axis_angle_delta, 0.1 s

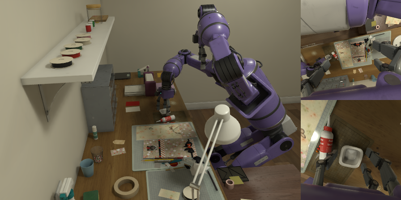R 488 -222 41, 8 3 -100, 33 -95 0, 84. L 329 109 473, -2 0 -100, 0 100 0, 128. Camera 681 1264 869, -6 -89 -45, -100 8 -3

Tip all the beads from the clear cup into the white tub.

right position: 0.5 0.6 2.7; rotation: 0.35 -0.94 0.00 1.1
left position: 0.0 0.0 0.0
